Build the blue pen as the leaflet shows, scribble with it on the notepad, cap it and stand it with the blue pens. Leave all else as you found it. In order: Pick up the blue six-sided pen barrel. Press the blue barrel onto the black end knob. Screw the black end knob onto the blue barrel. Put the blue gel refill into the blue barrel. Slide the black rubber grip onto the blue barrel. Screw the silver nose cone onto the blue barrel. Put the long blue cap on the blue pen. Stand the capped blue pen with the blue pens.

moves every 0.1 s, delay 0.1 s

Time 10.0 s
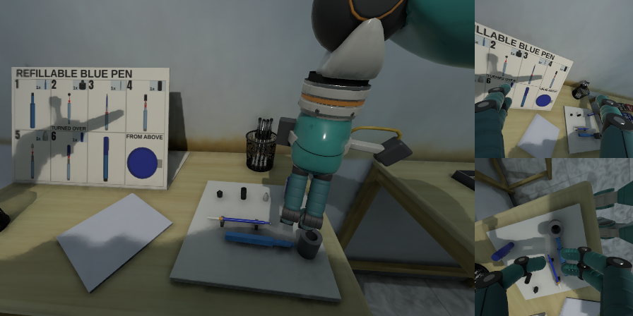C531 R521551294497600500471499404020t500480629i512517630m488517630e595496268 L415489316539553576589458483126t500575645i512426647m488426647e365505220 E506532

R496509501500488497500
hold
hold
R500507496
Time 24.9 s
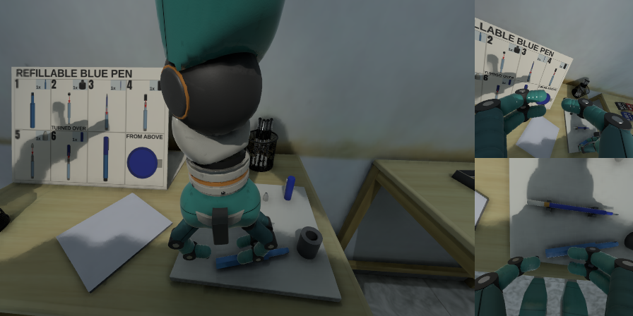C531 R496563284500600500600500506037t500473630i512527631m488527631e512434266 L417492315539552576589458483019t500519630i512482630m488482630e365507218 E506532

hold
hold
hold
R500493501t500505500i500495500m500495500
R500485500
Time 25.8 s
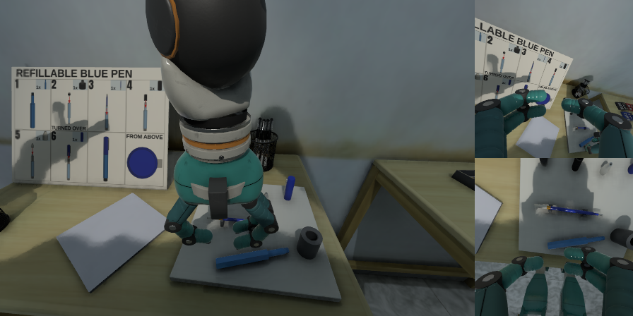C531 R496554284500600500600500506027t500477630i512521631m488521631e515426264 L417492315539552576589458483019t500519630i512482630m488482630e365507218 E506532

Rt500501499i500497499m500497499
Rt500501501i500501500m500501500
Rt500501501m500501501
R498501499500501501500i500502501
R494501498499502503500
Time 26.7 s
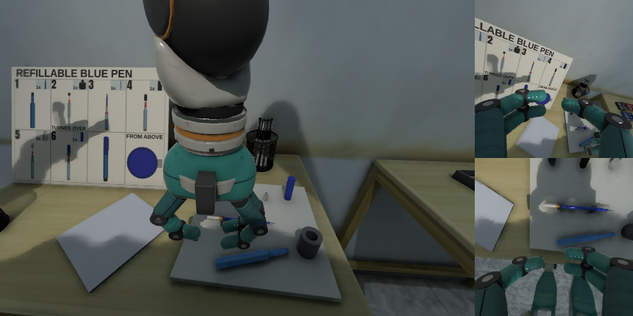C531 R491553283491600499600509500026t500478630i512522631m488521631e518425265 L417492315539552576589458483019t500519630i512482630m488482630e365507218 E506532

R471496504500515517500
R472493509501518517500
R476491514501521516500
R481490519501523515500e526509515
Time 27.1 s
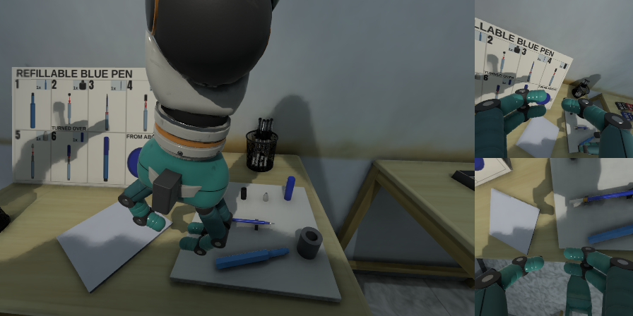C531 R478552285468595504592532479026t500478630i512522631m488521631e525428270 L417492315539552576589458483019t500519630i512482630m488482630e366507218 E506532

R490491522501526512500e531512517
R501494524501528508500e530512515
R511497522500529505500e531514514
R520500519498528501500e532516513
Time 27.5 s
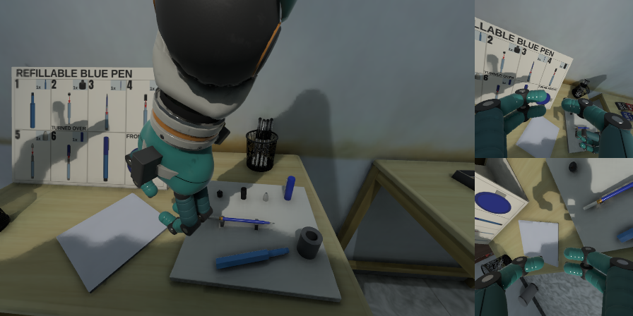C531 R473548295457588521571547448026t500478630i512522631m488521631e536432276 L417492315539552576589458483019t500519630i512482630m488482630e366507218 E506532

R528504514495527497500e531515511
R533506507492526494500e529515509
R535508499490524493500e528514507
R536509491488520492500e527514505
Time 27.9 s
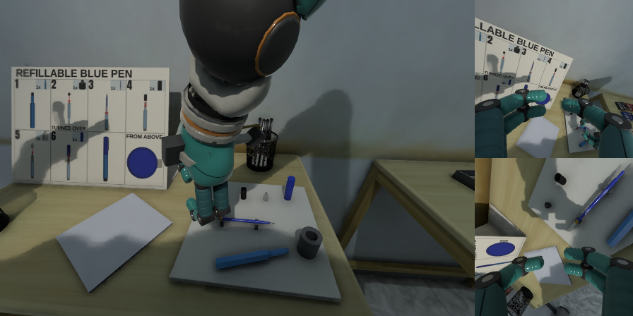C531 R484549301471591530546541421026t500478630i512522631m488521631e550438281 L417492315539552576589458483019t500519630i512482630m488482630e365507218 E506532

R535508486487517491500e525513504
R532506482486514491500e522512503
R527505480486512492500e518511502
R522502481488509493500e516509500
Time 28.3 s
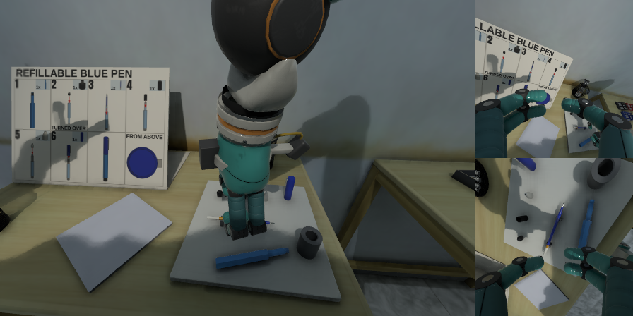C531 R500552295489598517526520406026t500478630i512522631m488521631e561444282 L417492315539553576589458483019t500519630i512482630m488482630e365507218 E506532

R517501483490506494500e512508500
R513501486491505496500e509506500
R507501491494503498500e505504501
Re502501500
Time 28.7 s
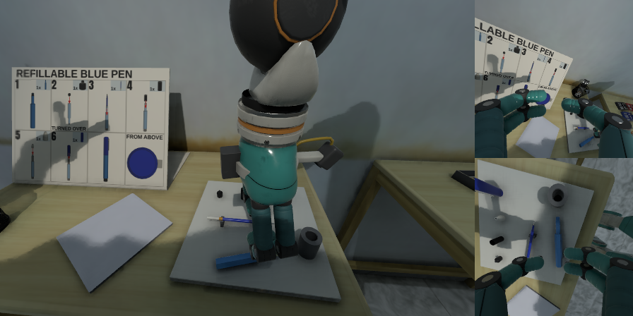C531 R508553287499600502517502401026t500478630i512522631m488521631e567447282 L417492315539552576589458483019t500519630i512482630m488482630e365507218 E506532

hold
hold
hold
R500502500
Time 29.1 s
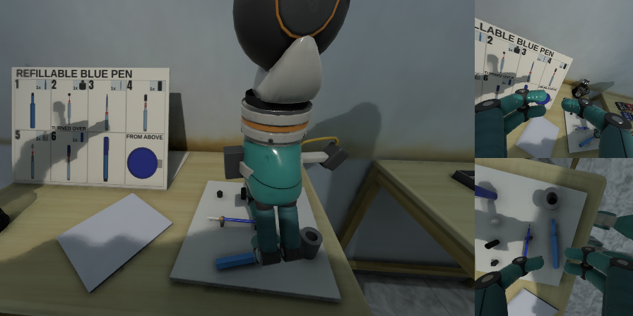C531 R508553286500600500516500401026t500478630i512522631m488521631e567448282 L417492315539552576589458483019t500519630i512482630m488482630e366507218 E506532

R500510499
R499519499500499499500
R499523499
R498522499500499500500
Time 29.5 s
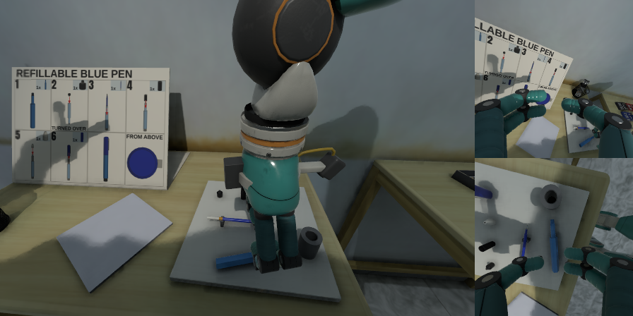C531 R508557286500600500516500401026t500478630i512522631m488521631e566451283 L417492315539552576589458483019t500519630i512482630m488482630e365507218 E506532

R499522499
R499520499
R500518500
R500515500
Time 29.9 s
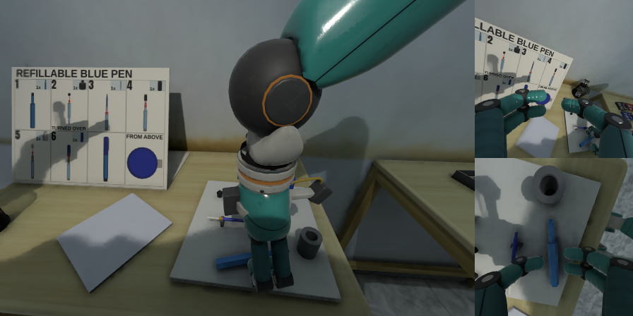C531 R508566285500600500517500402026t500478630i512522631m488521631e564458284 L417492315539552576589458483019t500519630i512482630m488482630e365507218 E506532

R500512500
R500507500
R500503500
Rt500505500i500496500m500496500
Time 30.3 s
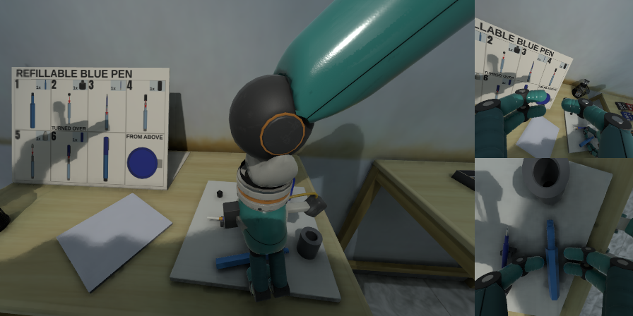C531 R508571285500600500517500402026t500478630i512521631m488521631e563462284 L417492315539552576589458483019t500519630i512482630m488482630e365507218 E506532

Ri500495500m500495500
Rt500505500
Rt500503500i500495500m500495500
Rt500503500i500495500m500495500
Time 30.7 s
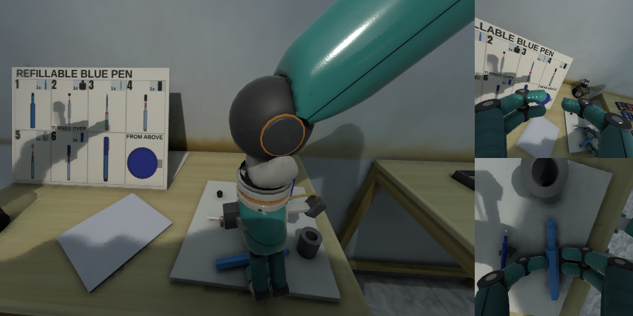C531 R507571285500600500517500402018t500482630i512518630m488517630e563462284 L417492315539552576589458483019t500519630i512482630m488482630e365507218 E506532

hold
Rt500503500i500495500m500495500
Rt500500499i500499500m500499500
Rt500501498i500499499m500499499
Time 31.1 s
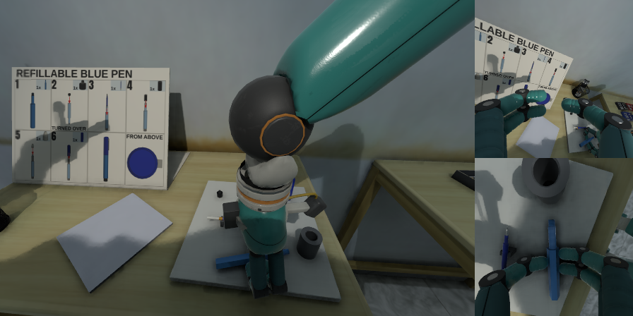C531 R507571285500600500517500402013t500483630i512514630m488514630e563462284 L417492315539552576589458483019t500519630i512482630m488482630e365507218 E506532

Rt500502498i500499499m500499499
Rt500504498i500498499m500498499
R501498501t500503499i500498500m500498500
R501495501
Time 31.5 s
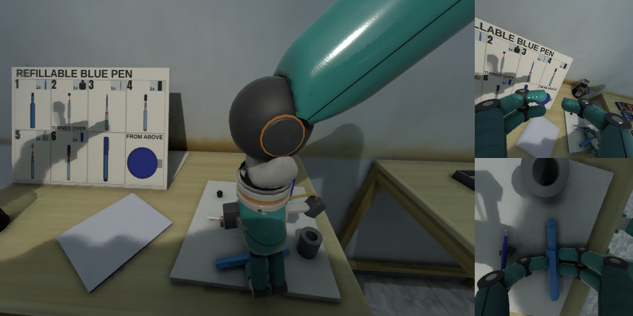C531 R507571285500600500517500402013t500484629i512514630m488513630e563462284 L417492315539552576589458483019t500519630i512482630m488482630e365507218 E506532

R500492500
R500491499i500497499m500497499e499490500
R500489500t500503499
R500488500
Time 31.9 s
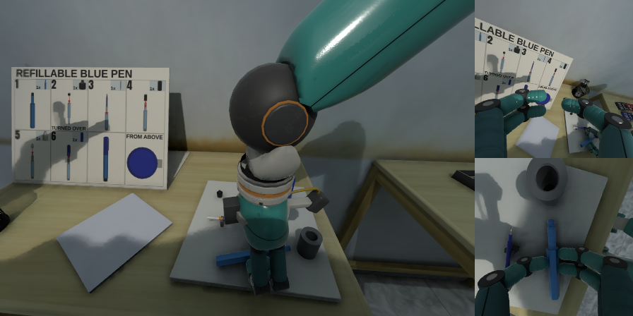C531 R508569285500600500517500402012t500484629i512514630m488513630e563459284 L417492315539552576589458483019t500519630i512482630m488482630e365507218 E506532

R500491500
hold
hold
hold
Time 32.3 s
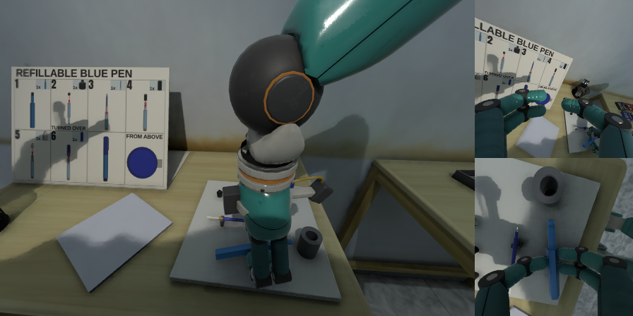C531 R508565285500600500517500402012t500484629i512513630m488513630e564456284 L417492315539552576589458483019t500519630i512482630m488482630e365507218 E506532

R499488501
R498477502501499500500
R497475505506494500500
R495480508513488499500
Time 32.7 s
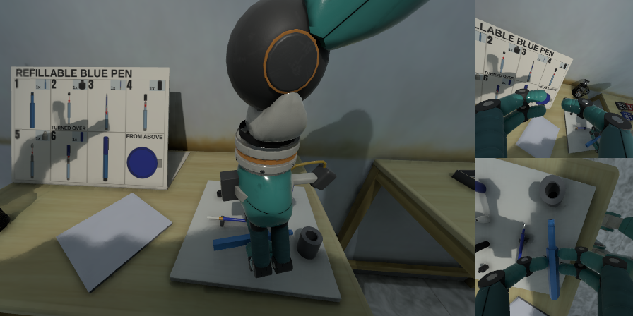C531 R507559286500600502519502402012t500484629i512513630m488513630e565453284 L417492315539552576589458483019t500519630i512482630m488482630e365507218 E506532

R494482512517485498500
R493484513518483497500
R493486513519483496500
R493486513519484495500
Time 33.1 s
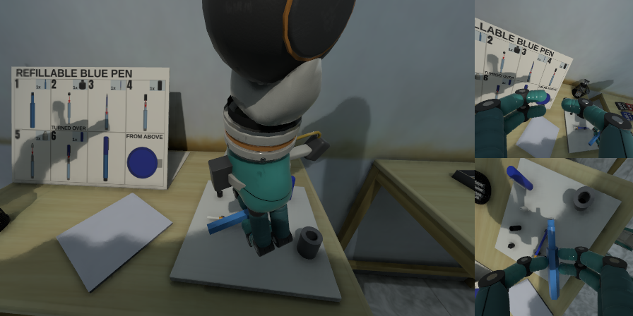C531 R505551292500596526541524412012t500484629i512513630m488513630e561444282 L417492315539552576589458483019t500519630i512482630m488482630e365507218 E506532

R493486514519485494500
R493487514519485493500
R493489514519486492500
R493491514519486491500
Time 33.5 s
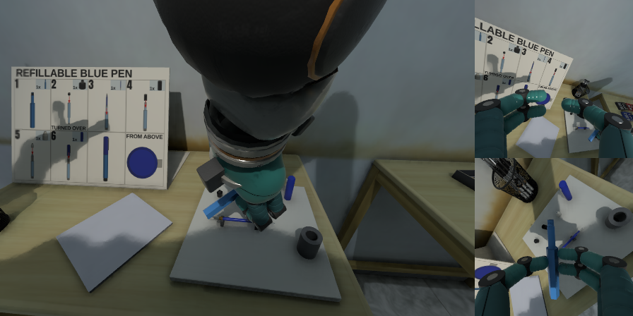C531 R502545299499585552563541434011t500484629i512513630m488513630e552440281 L417492315539552576589458483019t500519630i512482630m488482630e365507218 E506532

R492492514519487490500
R493493514520488489500
R493494514520489488500
R493496514520489488500
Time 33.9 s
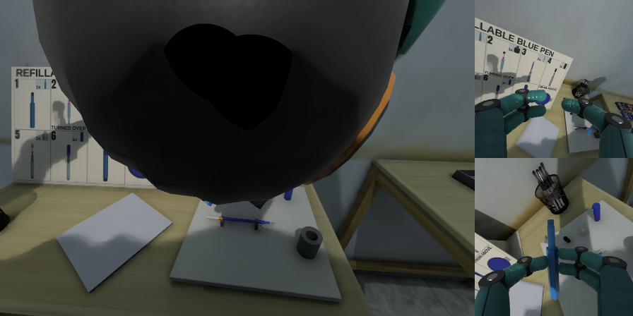C531 R499542306499567574580545461011t500484629i512513630m488513630e540440280 L417492315539552576589458483019t500519630i512482630m488482630e365507218 E506532

R493498514519490487500
R493500514519492486500
R493501515520493485500
R493502514519494485500
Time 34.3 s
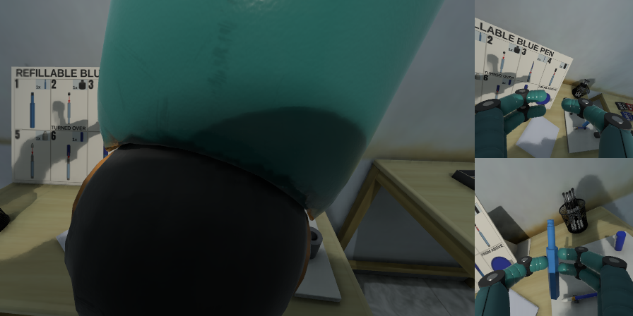C531 R496540312498543590592535485011t500484629i512513630m488513630e526446277 L417492315539552576589458483019t500519630i512482630m488482630e365507218 E506532

R494503513519495484500e478530493
R494503512519496484500e490537498
R496504511519497484500e498541500
R496505511519498485500e500541500
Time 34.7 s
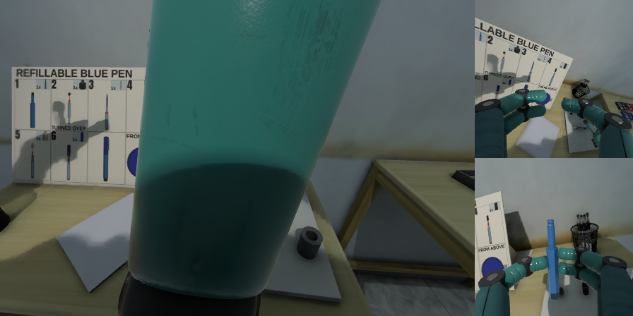C531 R493541319498517599599515499011t500484629i512513630m488513630e517458274 L417492315539552576589458483019t500519630i512482630m488482630e365507219 E506532

R495510510514499489500e503537500
R495515510507499494500e507532501
R498515508503500497500e511525502
R501515503e512521502
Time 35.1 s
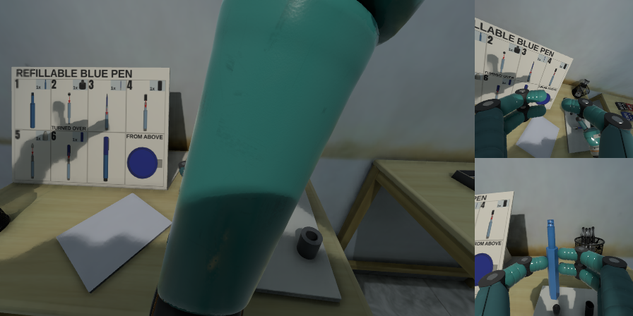C531 R491545323498500600600500502011t500484629i512513630m488513630e518474274 L417492315539552576589458483019t500519630i512482630m488482630e366507218 E506532

R501510500e508513502
hold
hold
hold
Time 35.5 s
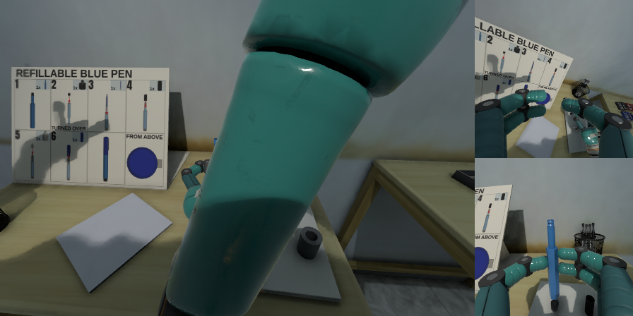C531 R491549323498500600600499502011t500484629i512513630m488513630e521480275 L417492315539552576589458483019t500519630i512482630m488482630e365507218 E506532

hold
L502500500500500499500
L506500500499501495500
L513499499498501490500e501501501
L519497499496502485500e500500501
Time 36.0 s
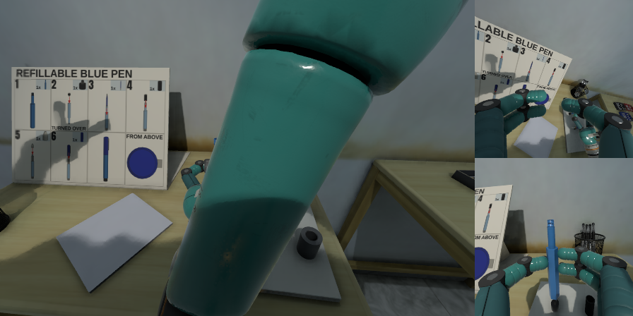C531 R491549323498500600600500502011t500484629i512513630m488513630e521480275 L419492314541552575588455483019t500519630i512482630m488482630e366507219 E506532

L525495498494502480500e501501503
L530492497492502474500e502504502
L534490496490503469500e503505502
Rt500502500i500497499m500497499 L535486495487504464500e503505503
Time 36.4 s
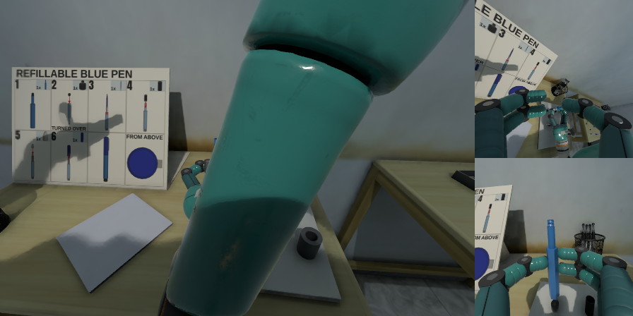C531 R491549323498500600600500502011t500484629i512513630m488513630e521480275 L429490313557543570570430486019t500519630i512482630m488482630e366508220 E506532

L534482494483504460500e504506504
L532477494478504456500e504507505
L528472496474504453500e505507505
Rt500504498 L522471499470504449500e505507504
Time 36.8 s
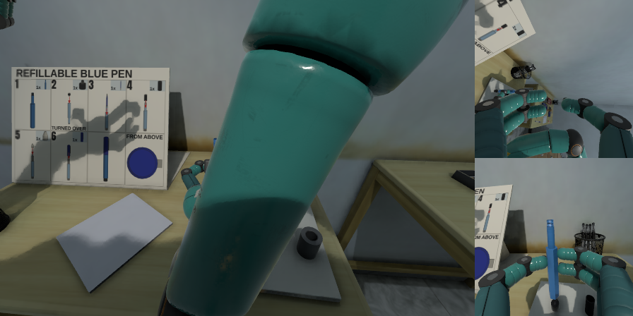C531 R491548323498500600600500502011t500484630i512512630m488512630e521480275 L445482311579519558519402506020t500519630i512482630m488482630e368510221 E506532

L515470503466505447500e506508505
L507474510461506445500e507509507
L498477517457507444500e507509507
L491486524454508443500e507509507
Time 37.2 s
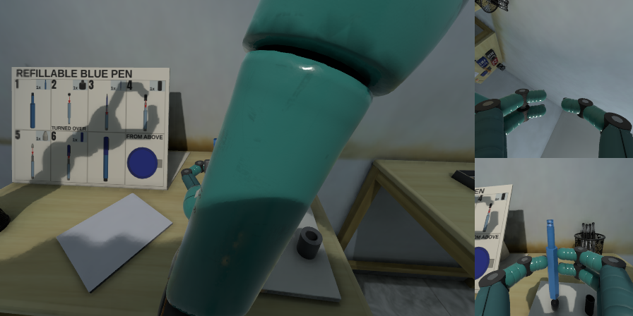C531 R491549323498500600600500502011t500484630i512512630m488512630e521480275 L452468312583481552451431554020t500519630i512482630m488482630e370513224 E506532

L486497530452508443500e508509507
L484510535450507444500
L484525539449506444500
L486542539448504445500
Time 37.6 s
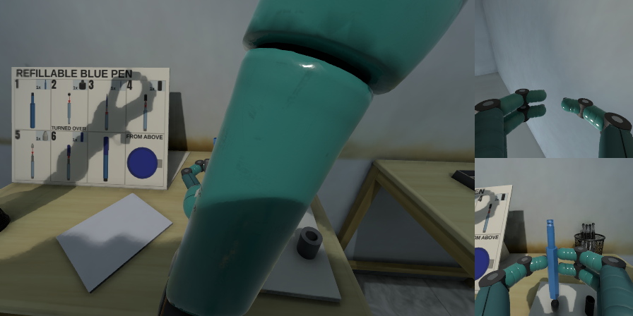C531 R491548323498500600600500502011t500484630i512512630m488512630e521480275 L446466325563460567443535574020t500519630i512482630m488482630e372516227 E506532

L490556535447503446500e507507506
L495568528448501449500e505505506
L501576519448498452500e505505506
L504578508450495458500e504503506
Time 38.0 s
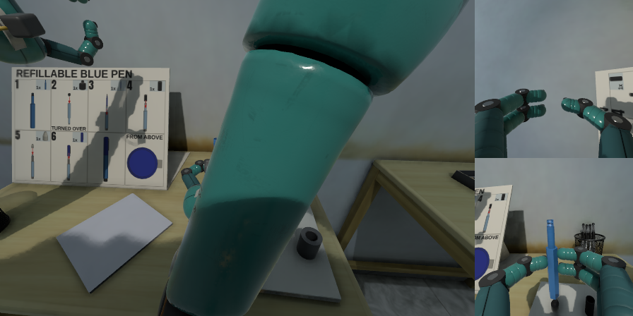C531 R491549323498500600600500502011t500484630i512512630m488512630e521480275 L442489341541482590505598517020t500519630i512482630m488482630e376520230 E506532

L504575498453491465500e502500505
L504574489455489470500e501499505
L505568481458488475500e501499505
L506563475461488480500e500499505
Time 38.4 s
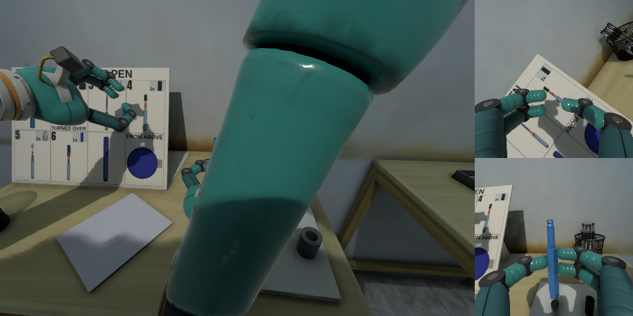C531 R491548323498500600600500502011t500484630i512512630m488512630e521480275 L443523341532528590558570458020t500519630i512482630m488482630e378521231 E506532

L506554472465488484500e500498505
L505548469468488488500e500498505
L504538469472489491500e500499504
L504531472476491493500e501499504
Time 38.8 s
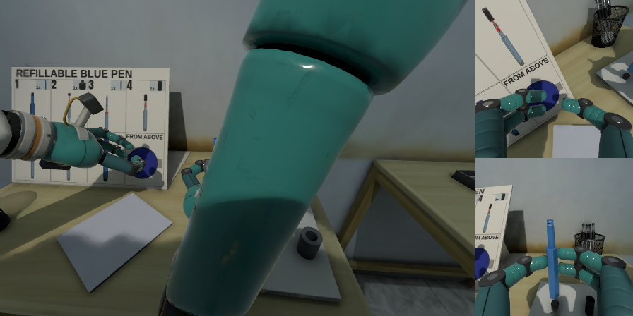C531 R491548323498500600600500502011t500484630i512512630m488512630e521480275 L445549328529564571580525445020t500519630i512482630m488482630e378521233 E506532

L503523476481493495500e501499503
L502517481486495497500e500499503
L501513486490496499500e500500502
L500505494495498499500
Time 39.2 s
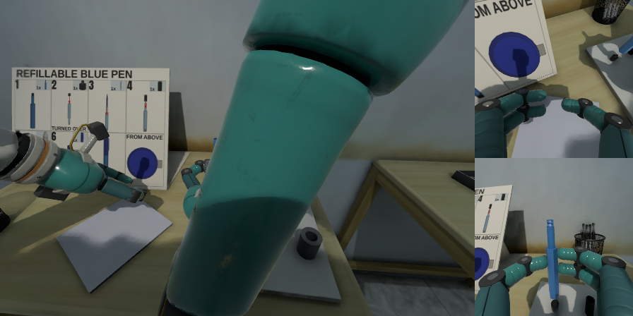C531 R491549323498500600600500502011t500484630i512512630m488512630e521480275 L447561317527580553587503451020t500519630i512482630m488482630e378521233 E506532

hold
L500501499499500500500
hold
hold
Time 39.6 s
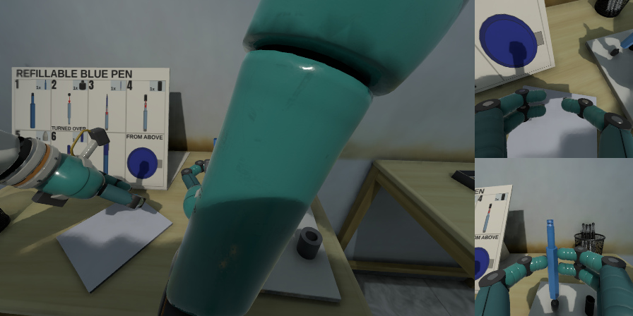C531 R491549323498500600600500502011t500484630i512512630m488512630e521480275 L447562315527583549588500452020t500519630i512482630m488482630e378521234 E506532

R500503501
R500506501499500500500e506506502
R500507501498500500500e509508503
R501506502498500500500e509507503 L500500501
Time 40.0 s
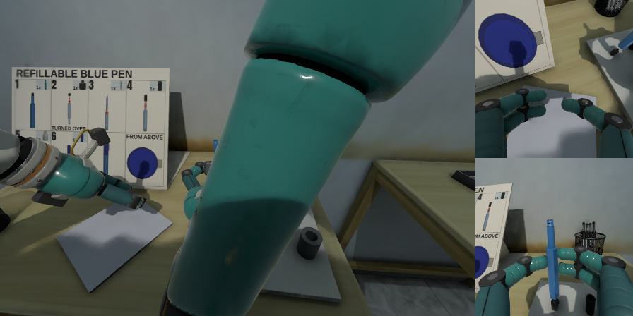C531 R491550323498501600600500502011t500484630i512512630m488512630e522481275 L447562315527583549588500452020t500519630i512482630m488482630e378521234 E506532

R501504502e508506502
R500504500e507506501
R500503500e506506501
R500503500e506506501
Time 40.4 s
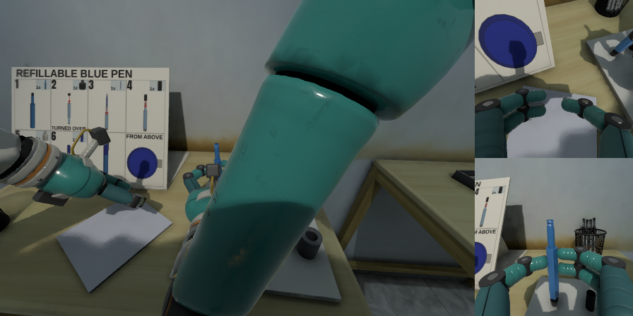C531 R491552324498502600600500502011t500484630i512512630m488512630e526484276 L447562315527583549588500452020t500519630i512482630m488482630e378521234 E506532

R500502500e507506501
R500502500e506506501
Re504504501
hold
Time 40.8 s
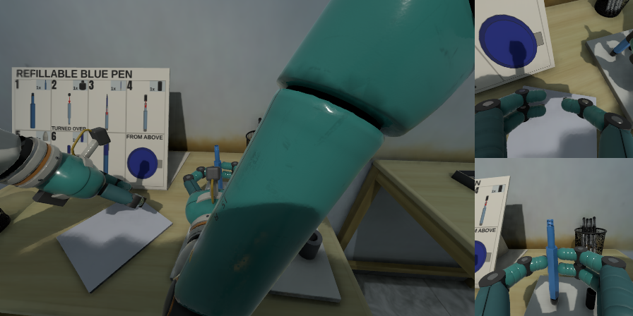C531 R491553324498502600600500502011t500484630i512512630m488512630e528486276 L447562315527583549588500452020t500519630i512482630m488482630e378521234 E506532

hold
R500498500
R500494500
R500490500
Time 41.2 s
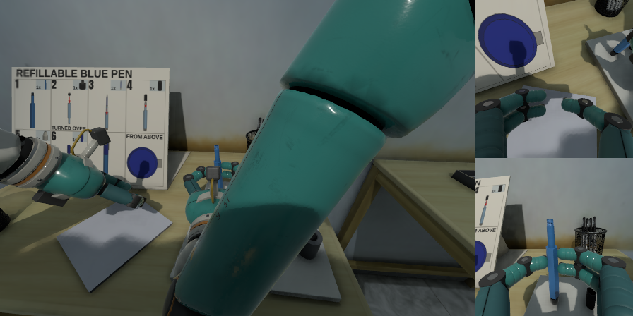C531 R491553324498503600600500502011t500484630i512512630m488512630e529486277 L447562315527583549588500452020t500519630i512482630m488482630e378521234 E506532

R500490500
Rt500505497i500499500
hold
hold
